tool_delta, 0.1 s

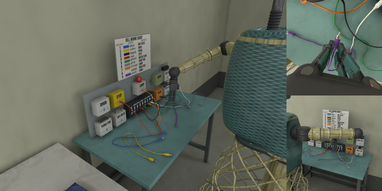R 216 644 1386, -5 100 -1, 9 1 100, 13. Base. Camera 775, -1 40 92, 100 3 0

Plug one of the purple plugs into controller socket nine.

R529534508497501533487 B500500500
